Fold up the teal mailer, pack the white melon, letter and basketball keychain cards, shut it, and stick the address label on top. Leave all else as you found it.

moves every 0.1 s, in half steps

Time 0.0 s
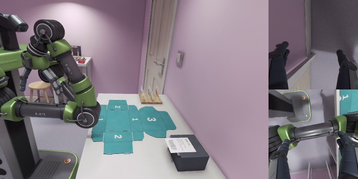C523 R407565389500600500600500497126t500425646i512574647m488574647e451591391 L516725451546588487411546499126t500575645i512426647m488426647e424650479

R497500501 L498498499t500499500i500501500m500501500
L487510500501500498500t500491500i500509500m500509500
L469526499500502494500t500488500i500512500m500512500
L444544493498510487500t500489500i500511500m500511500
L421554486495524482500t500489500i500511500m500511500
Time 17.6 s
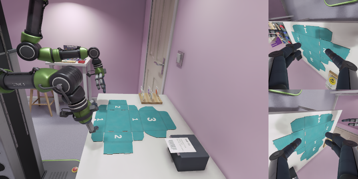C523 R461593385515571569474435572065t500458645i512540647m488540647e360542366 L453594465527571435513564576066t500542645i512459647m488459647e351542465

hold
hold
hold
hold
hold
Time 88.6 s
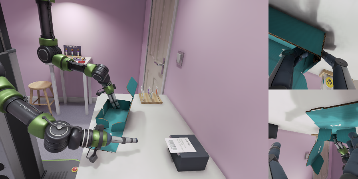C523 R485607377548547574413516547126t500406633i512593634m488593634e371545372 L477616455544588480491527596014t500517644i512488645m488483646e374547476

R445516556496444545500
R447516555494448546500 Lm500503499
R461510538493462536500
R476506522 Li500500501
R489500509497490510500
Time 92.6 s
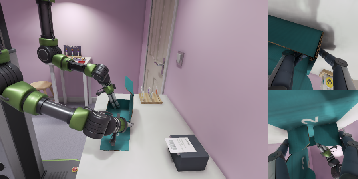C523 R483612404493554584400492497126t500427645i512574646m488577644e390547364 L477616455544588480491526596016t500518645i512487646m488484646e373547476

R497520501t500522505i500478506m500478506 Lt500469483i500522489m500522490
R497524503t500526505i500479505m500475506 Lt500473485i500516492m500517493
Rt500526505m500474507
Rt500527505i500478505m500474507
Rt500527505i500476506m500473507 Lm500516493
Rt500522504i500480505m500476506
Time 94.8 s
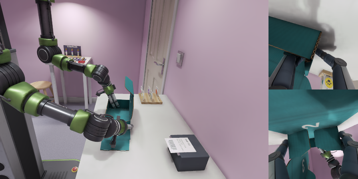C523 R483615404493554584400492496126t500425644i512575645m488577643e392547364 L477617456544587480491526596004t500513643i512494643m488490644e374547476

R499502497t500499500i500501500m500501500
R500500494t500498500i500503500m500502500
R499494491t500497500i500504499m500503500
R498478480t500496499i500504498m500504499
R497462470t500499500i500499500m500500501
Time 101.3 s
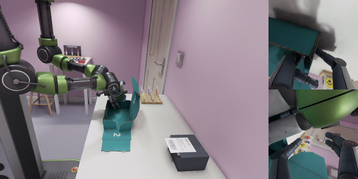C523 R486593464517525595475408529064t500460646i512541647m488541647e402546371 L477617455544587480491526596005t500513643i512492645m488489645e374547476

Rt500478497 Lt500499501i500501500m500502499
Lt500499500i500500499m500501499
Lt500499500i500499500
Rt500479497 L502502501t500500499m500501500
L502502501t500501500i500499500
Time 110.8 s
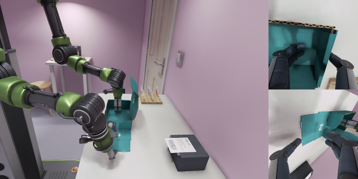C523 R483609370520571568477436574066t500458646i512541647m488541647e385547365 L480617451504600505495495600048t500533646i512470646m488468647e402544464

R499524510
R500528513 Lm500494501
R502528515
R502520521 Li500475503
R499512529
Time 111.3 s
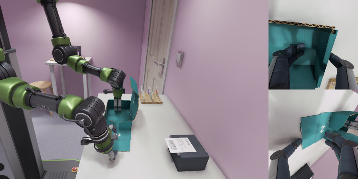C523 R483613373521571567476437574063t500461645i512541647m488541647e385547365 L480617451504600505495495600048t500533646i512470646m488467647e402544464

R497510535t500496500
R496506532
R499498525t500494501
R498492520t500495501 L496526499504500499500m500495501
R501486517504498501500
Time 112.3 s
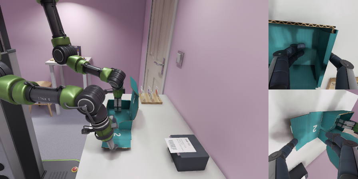C523 R482605378521572566477438575076t500448646i512541647m488541647e382547365 L480617451504600505496495600047t500533646i512470646m488468647e402544464

R499462544t500515500 Lm500495501
R498470552506498500500t500517500 Lm500496501
R497486562510496501500t500519500
R499508556516494503500t500520500
R502538532520494504500t500518500 Li500471502
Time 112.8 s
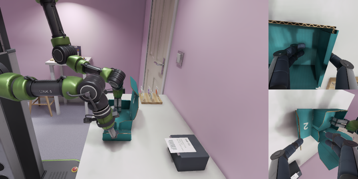C523 R482599386521571567475437574054t500470644i512541647m488541647e381546364 L480617451505600505496495600047t500533646i512470646m488468647e402544464

R501566503520494504500
R502576482518496503500t500492502
R497574484515496505500t500480505 Lm500498501
R491560501513496506500t500469508 Lm500499501
R486540519513494506500t500458511 Lm500500501
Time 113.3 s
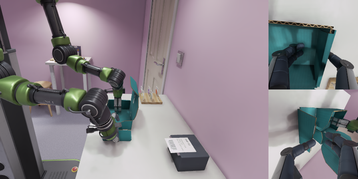C523 R485606385520563575473430566026t500498633i512541647m488541647e385547365 L480617451505600505496495600049t500533646i512468646m488466647e402544464

R483516526517492507500t500449512 Lm500500501
R487488527525492506500t500450507 Lm500501501
R503442524535488503500t500476499
R500434527545486504500t500490499 Lm500501501
R500436534551484503500t500499500
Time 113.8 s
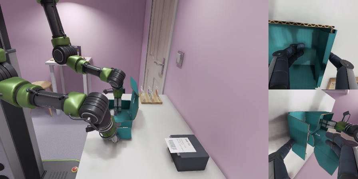C523 R482602389513550586472419552084t500440644i512541647m488541647e386547365 L480617451504600505496495600048t500533646i512469646m488467647e402544464

R500446540556482503500t500506501 Lm500501501
R500460546558480501500t500513502 Lm500501501
R497476549554482502500t500518503 Li500475503
R498490541539488502500t500518502 Li500478503
R500494521t500513501 Lt500496499i500494502m500503499
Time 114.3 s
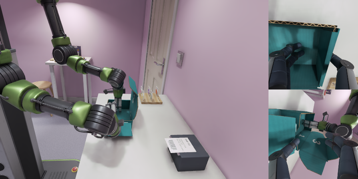C523 R482594398502517598468407517069t500455646i512541647m488541647e393547363 L481617451504600504496496600053t500534646i512459647m488468648e402544464

Rt500510500 Lt500491498i500508500m500507498
R499500502504498501500 Lt500485496i500516498m500511497
R500500500t500502499 Lt500485496i500518499m500512497
Rt500499499 Lt500487497i500516500m500508498
R499500502 Lt500490498i500514501m500502500
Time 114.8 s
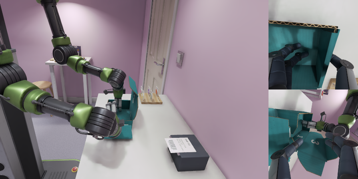C523 R482593398501515599469406514061t500462645i512541647m488541647e394547363 L481618450504600504495496600043t500531645i512460644m488481644e402544464

R499504502t500497500 Lt500493499i500512501m500497501
R501526503504496501500 Lt500496500i500510502m500494502
R501550503506494502500t500499501i500497500m500498500 Lt500497500i500509502m500494502
R500558508494498500500 Lt500498500i500508502m500495501
R498552514477504499500t500501500i500497500m500497500 Lt500498500i500507502
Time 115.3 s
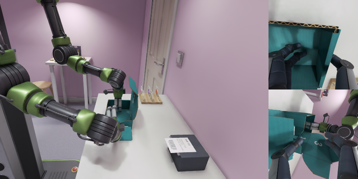C523 R482600398499515599469406514059t500463646i512539647m488539647e397547362 L481618450504600504495496600047t500533645i512460644m488476646e402544464

R493538521459510498500t500503500i500498500
R490526524447516496500t500499500i500497500m500497500 Lt500495499i500508502m500499500
R490516524439520494500t500499500 Lt500493499i500510502m500501500
R493510523437522493500m500497500
R495508522437522493500 Lt500493499
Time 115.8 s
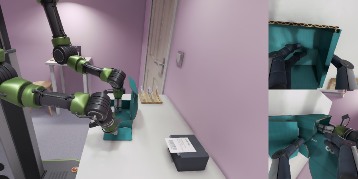C523 R480606403510550586471419550054t500465645i512536647m488536647e386547364 L481618450504600504495496600047t500532645i512460644m488476646e402544464

R498506520437520493500t500499500i500498500m500497500
R498508518437520493500t500503500i500497500 Lt500494499
R501508517439520494500t500508499i500494499m500494499 Li500509502
R502510513443520495500t500517496i500486497m500487497 Lt500495499m500499500
R503510509449518495500t500522494i500482496m500482496
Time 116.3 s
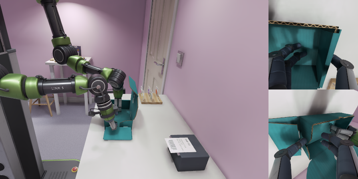C523 R480608405520578560477445580039t500474644i512530646m488530646e383547362 L481618450504600504495496600047t500532645i512460644m488476646e402544464

R505510506456514494500t500523492i500480495m500481495
R503512503461512496500t500513496i500487497m500487497
R504508501470510497500t500484506i500507503m500507503 Lt500494499i500510502m500501500
R503506499478508497500t500479510i500509505m500508505 Lt500493499
R501506496484506497500t500478508i500508504
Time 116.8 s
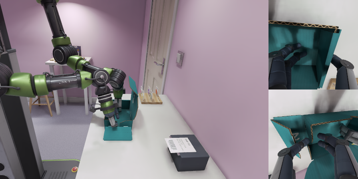C523 R481610405527589536483467593021t500481644i512519645m488520645e387547362 L481618450504600504495496600047t500532645i512460644m488476646e402544464

R500508494488504498500t500493503i500500501m500500501
R499510491492504498500t500504499i500497499m500496499
R499512491497506497500t500513495i500491497m500491497 Lt500495499i500510501m500499500
R499510491501508496500t500521491i500485495m500485495 Lt500496499i500509501m500498500
R498506493502508494500t500522490i500483494m500483494 Lt500497500i500508502
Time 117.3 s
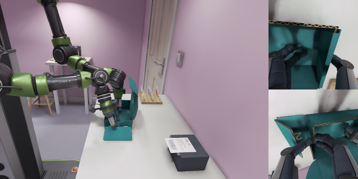C523 R481611404531591529486474595000t500494640i512511643m488511643e387547362 L481618450504600504495496600047t500532645i512460644m488476645e402544464

R497504495502508494500t500518491i500484494m500485494 Lt500496499i500509502
R497502497502508492500t500515491i500486494m500485493 Lt500493499i500510502m500501500
R497502497502508492500t500514492i500485494 Lt500491498i500511502m500502500
R497502497502508492500t500515492i500484493m500485493 Li500512502
R497502495502508494500i500483493m500487495
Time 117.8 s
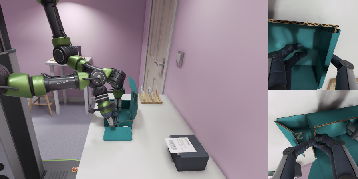C523 R481611403537588528490473596000t500497639i512509643m488506642e385547361 L481618450504600504495496600046t500532645i512460644m488477645e402544464

R497504495502508494500t500515492i500482492 Lt500493499i500511502
Lm500499500
R499504497501504496500i500481492m500487494 Lt500494499i500510502
Lt500495499m500498500
R499504497t500516491i500480491
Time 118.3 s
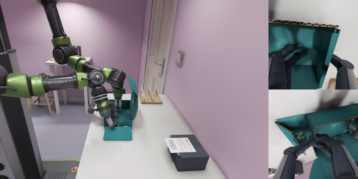C523 R481610403540587527493473596000t500498640i512509644m488505643e385547360 L481618450504600504495496600047t500532645i512460644m488476645e402544464

hold
Lt500493499i500511502m500501500
Ri500479491m500486493 Lt500492499i500512502m500502500
hold
R499508497
R499514497 Lt500493499i500511502
R499518497t500517490i500478490 Lt500495499i500510502m500498500
R499522497 Lt500496500i500509502
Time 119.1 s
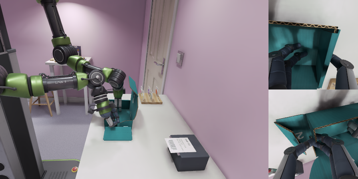C523 R481611403541587527493473596000t500498640i512509644m488505644e384547360 L481618450504600504495496600046t500532645i512460644m488477645e402544464

R497524497 Lt500497500m500497501
R497526497499498502500i500478489m500484491
R495528494
R494532494t500517489i500480491
R492532493
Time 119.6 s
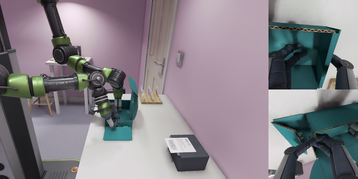C523 R482612403541587528492473596000t500500639i512511644m488506644e385547361 L481618450504600504495496600047t500532645i512460644m488476646e402544464

R492536493
R492536493
R490536493t500513493
R489538495
R489540495
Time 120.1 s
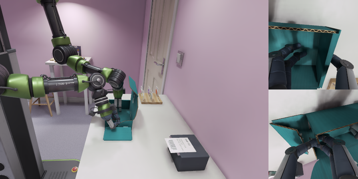C523 R482613403541587528492472596000t500504636i512513645m488506644e385547361 L481618450505600504495496600047t500532645i512460644m488476646e402544464

R489542495 Li500508502
R490542493
hold
R488538492
hold
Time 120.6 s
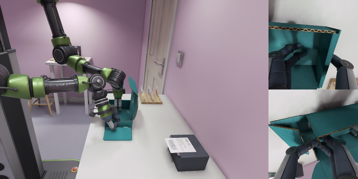C523 R483615403541586529492472596000t500506635i512515646m488506644e386547361 L481618450505600504495496600047t500532645i512460644m488476646e402544464

hold
R491526495t500506498i500479492m500486494
R493518496t500502499i500491498m500495498
R497508497t500499500i500500501m500501500
R498500499i500499500
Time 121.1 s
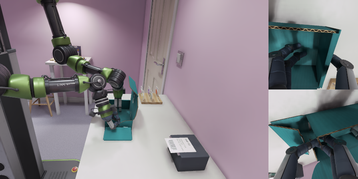C523 R483615403540587528493472596000t500506634i512517647m488508644e386547361 L481618450504600504495496600047t500532645i512460644m488476646e402544464

R500494500t500498500i500500499m500500499
R498488499i500498499m500499500
R496474499t500495501i500503499m500504500
R494458498t500488505i500504499m500507501
R494442498t500471509i500513500m500516503
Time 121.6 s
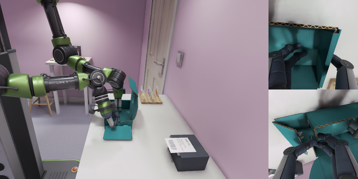C523 R482611403540587527492473596000t500501636i512519646m488509643e385547361 L481618450504600504495496600047t500532645i512460644m488476646e402544464

R496430492t500472510i500504501m500509503
R504426468498494506500t500467507i500508501m500512502
R511430438496488511500t500488503i500502500
R518452409495484517500t500497501m500508501
R522478398495484517500t500504499m500505500
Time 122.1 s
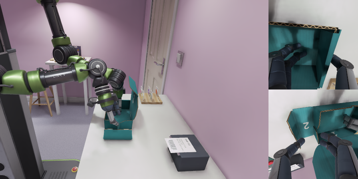C523 R483597393533590528488474596041t500469646i512528646m488526647e383547361 L481618450504600504495496600047t500532645i512460644m488476646e402544464

R516494421495488511500
R510500455
hold
hold
hold
hold
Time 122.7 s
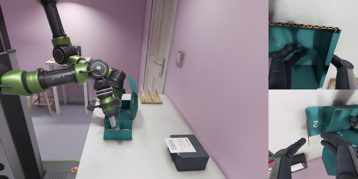C523 R484597385528592528485476596040t500471645i512528646m488528646e384547362 L481618450504600504495496600047t500532645i512460644m488476646e402544464

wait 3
R499502502
hold
hold
R498510499498500499500t500501500i500499500m500499500
R495520496497502497500t500504499i500496499m500497499
R493528496495504494500t500504500i500495500m500495500
R493534496495504494500t500504500
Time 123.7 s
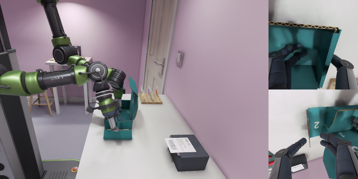C523 R484599384530592526486477596035t500474645i512525646m488526646e383547361 L481618450504600504495496600047t500532645i512460644m488476646e402544464

R495536496495504494500t500503501i500496501m500496501
R497538497495502494500t500503500i500496500m500496500
R499546497t500504500i500495500m500495500
R499550497t500504500i500495500m500495500
R500540500t500504500i500495500m500495500
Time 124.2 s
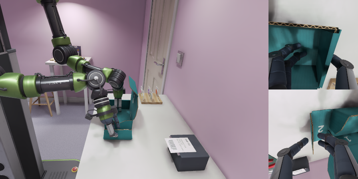C523 R483608383533591523486480597023t500479645i512519647m488519646e381547361 L481618450504600504495496600047t500532645i512460644m488476646e402544464

R501526503t500504500i500495500m500495500
R501512503t500504500i500495500m500495500
Rt500504500i500495500m500495500
Rt500504500i500495500m500495500
Rt500504500i500495500m500495500
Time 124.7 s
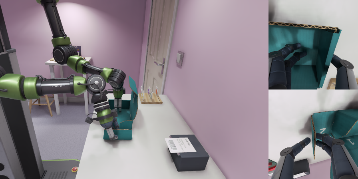C523 R483611384533591523486480597011t500485645i512512647m488512647e381547361 L481618450504600504495496600047t500532645i512460644m488476646e402544464

Rt500504500i500495500m500495500
Rt500504500i500495500m500495500
R501488504t500504500i500495500m500495500
R500478506502500501500t500504500i500496500m500496500
R499466510t500502499i500497499m500498499
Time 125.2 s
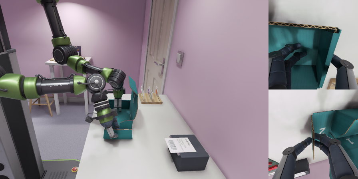C523 R483610384533591524486480597001t500489646i512507648m488506647e381547361 L481618450504600504495496600047t500532645i512460644m488476646e402544464

R498462514504500499500t500507497i500494497m500495497
R498456520504498499500t500511494i500490494m500491495
R497454529504498499500
R497454537504498501500t500512494i500490495m500491496
R496456545506498502500t500511495
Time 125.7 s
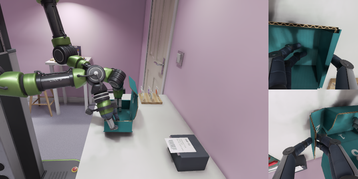C523 R483602388533591526486477596000t500491644i512506646m488506646e381547360 L481618450504600504495496600047t500532645i512460644m488476646e402544464

R497462551506498502500
R496466553506496500500m500490496
R495476551506498500500
R496484545506498500500
R496490532
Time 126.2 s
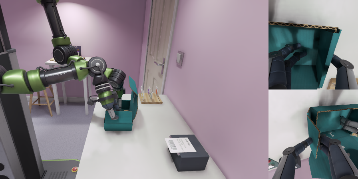C523 R482596398533590530484474595000t500491644i512506646m488507647e384547361 L481618450504600504495496600047t500532645i512460644m488476646e402544464

R498496518t500508497i500493497m500491496
R500498508t500503499i500498499m500497499
R499496502t500499500i500501500m500501500
R501488496t500498500i500502500m500502500
R502476488t500497500i500503500m500503500
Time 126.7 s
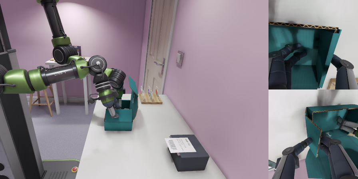C523 R482595400533589531484473595002t500489645i512507647m488509648e384547361 L481618450504600504495496600047t500532645i512460644m488476646e402544464

R502458482t500497499i500504499m500503499
R501444475504498501500t500487500i500514500m500514499
R500444460518494503500t500478500i500521500m500521499
R498454445534488506500t500482501i500519501
R499472430548482507500t500491501i500512500
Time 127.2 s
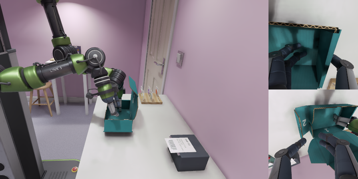C523 R482586394530587539482465592040t500469645i512526647m488527647e382547361 L481618450504600504495496600047t500532645i512460644m488476646e402544464

R501488425555480507500m500504500
R504508421557480505500
R506528422557480505500i500501500
R508548427557480505500
R512560435557480505500
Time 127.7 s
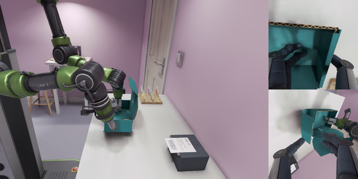C523 R482587379518566573473432568046t500467646i512531647m488531647e382547365 L481618450504600504495496600047t500532645i512460644m488476646e402544464

R512570449559480506500
R509574463559480506500
R507578477556482507500
R506574487555482507500
R504554495539488504500
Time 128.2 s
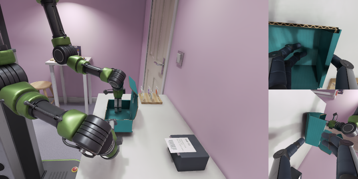C523 R483601372504532595469410532046t500468646i512531647m488531647e399547360 L481618450504600504495496600047t500533645i512460644m488476646e402544464

R501530498
hold
hold
hold
Li500508502
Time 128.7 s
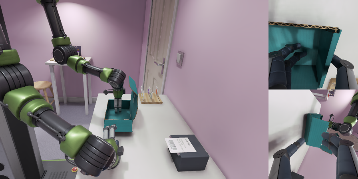C523 R483605372502523597468408522046t500468646i512531647m488531647e404546357 L481618450504600504495496600047t500533645i512460644m488476646e402544464

R501502504i500501500m500501500
R500506521497500501500
R500512540496500501500t500499500
R499514556492500500500i500501500
R497516562492500500500
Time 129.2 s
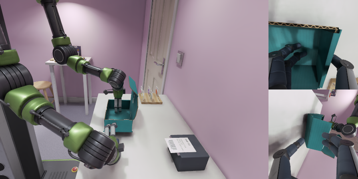C523 R483607378502526597469408525048t500467646i512531647m488532647e403546359 L481618450504600504495496600047t500533645i512460644m488476646e402544464

R498514560492502500500
R497510556494502500500t500501500
R496506553
R497502549t500499500i500501500m500501500
R495494542506498500500i500501500
